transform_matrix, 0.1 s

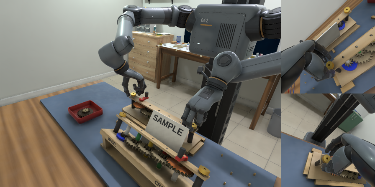R 505 -161 911, 0 1 -100, -95 30 0, 33, tips 17 22 123, 26 71 124, 6 72 124, -13 40 66. L 501 152 913, -1 0 -100, -100 7 0, 33, tips 17 -22 123, 26 -72 125, 6 -71 125, -13 -40 67. Camera 958 362 1260, -62 -64 -45, -73 68 3
right matrix: -0.300 -0.954 0.002 0.505 -0.954 0.300 0.008 -0.161 -0.008 0.000 -1.000 0.911; gripper: 0.033; thumb: 0.017 0.022 0.123; index: 0.026 0.071 0.124; middle: 0.006 0.072 0.124; ring: -0.013 0.040 0.066
left matrix: -0.068 -0.998 -0.005 0.501 -0.998 0.068 -0.004 0.152 0.004 0.005 -1.000 0.913; gripper: 0.033; thumb: 0.017 -0.022 0.123; index: 0.026 -0.072 0.125; middle: 0.006 -0.071 0.125; ring: -0.013 -0.040 0.067

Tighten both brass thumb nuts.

right matrix: 0.167 -0.986 0.001 0.505 -0.986 -0.167 -0.001 -0.160 0.001 0.000 -1.000 0.911; gripper: 0.034; middle: 0.006 0.073 0.124; ring: -0.013 0.041 0.066
left matrix: 0.398 -0.917 -0.005 0.503 -0.917 -0.398 -0.007 0.152 0.004 0.007 -1.000 0.912; thumb: 0.018 -0.023 0.123; index: 0.025 -0.072 0.124; ring: -0.013 -0.041 0.066
